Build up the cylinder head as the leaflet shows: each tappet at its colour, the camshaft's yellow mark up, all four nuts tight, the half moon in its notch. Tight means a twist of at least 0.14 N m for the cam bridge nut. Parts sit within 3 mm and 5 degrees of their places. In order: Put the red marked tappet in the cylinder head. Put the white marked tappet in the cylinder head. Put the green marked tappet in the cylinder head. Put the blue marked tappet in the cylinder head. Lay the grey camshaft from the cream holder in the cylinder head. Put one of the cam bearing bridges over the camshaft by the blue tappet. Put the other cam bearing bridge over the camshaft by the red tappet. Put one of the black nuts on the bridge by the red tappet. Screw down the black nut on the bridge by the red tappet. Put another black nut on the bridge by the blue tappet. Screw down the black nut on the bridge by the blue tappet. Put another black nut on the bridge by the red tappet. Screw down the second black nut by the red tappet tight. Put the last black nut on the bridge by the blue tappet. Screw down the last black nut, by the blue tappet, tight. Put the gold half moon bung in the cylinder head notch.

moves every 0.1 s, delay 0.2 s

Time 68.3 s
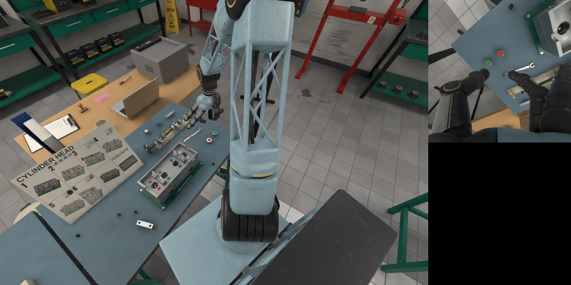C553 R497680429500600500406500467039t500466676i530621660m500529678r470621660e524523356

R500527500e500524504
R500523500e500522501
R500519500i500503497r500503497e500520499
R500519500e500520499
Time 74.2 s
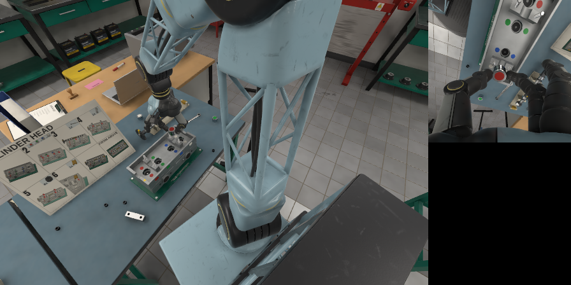C553 R455645376500600501405500531026t500474675i530595676m500523677r470596676e515505304

R466505455499511501500
R466510457499512501500
R468516459499512501500
R474529467499511500500
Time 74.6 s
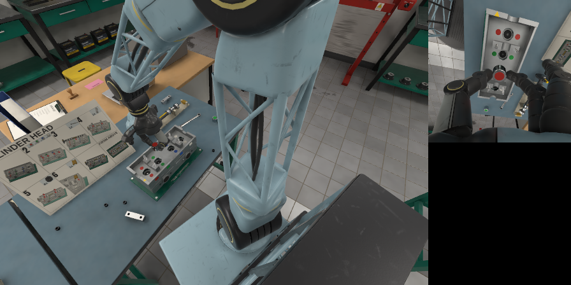C553 R442646359500600501411500545026t500474675i530595676m500523677r470596676e513505301

R482539476499509501500
R490541488499505501500
R496534496
R500519499
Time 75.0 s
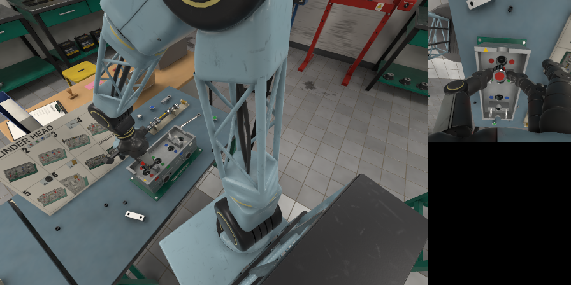C553 R432659346500600500418500558026t500474675i530595676m500523677r470596676e506507308

hold
R501500500
hold
hold
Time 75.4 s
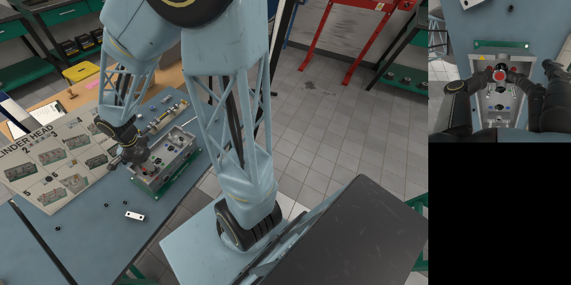C553 R432666346500600500419500558026t500474675i530595676m500523677r470596676e501509315

hold
hold
R499500501
R498502501
R497504502
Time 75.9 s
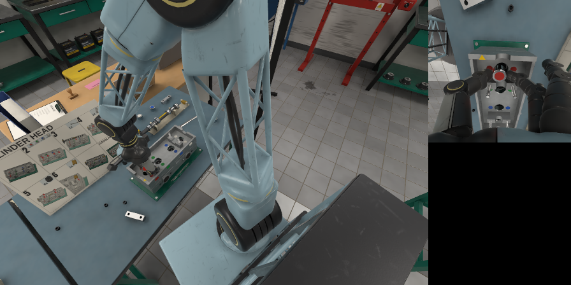C553 R431667346500600500419500558026t500474675i530595676m500523677r470596676e501509315

R497505502501500501500
R498504501
R500504500
R500504500
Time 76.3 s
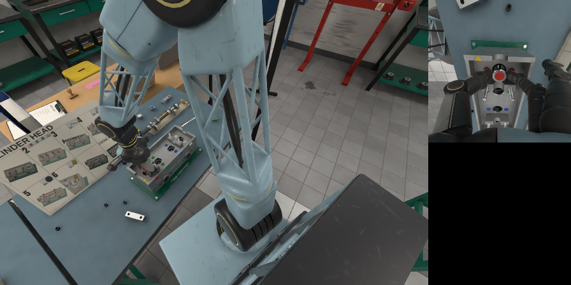C553 R430668347499600501419499558026t500474675i530595676m500523677r470596676e499509316

hold
hold
hold
R500500500
